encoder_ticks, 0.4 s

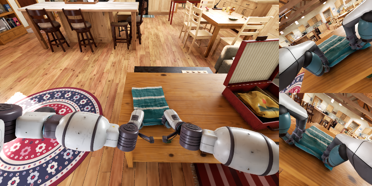R joints 60 59 -76 128 -4 -61 84, 584 -157 806, 28 9 -95, 95 8 29, 0, tips 20 53 152, 30 62 155, 6 58 151. L joints 85 38 -105 124 -3 -78 101, 582 -4 806, 29 -9 -95, -95 9 -30, 0, tips 23 -44 153, 30 -65 155, 7 -62 153. Torso joints 483. Base. Head 0 45. Camera 195 0 1449, 71 0 -71, 0 -100 0
2732,2718,1178,3506,2000,1352,3001,0,20,53,152,30,62,155,6,58,151,3014,2476,854,3461,2018,1155,3197,0,23,-44,153,30,-65,155,7,-62,153,483,0,0,2048,2047,2560

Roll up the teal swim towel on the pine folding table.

2750,2721,1169,3512,2017,1347,3000,34,21,28,153,30,85,155,5,82,154,3015,2477,854,3462,2018,1155,3197,0,26,-78,138,29,-41,144,7,-54,148,482,0,0,2048,2047,2560
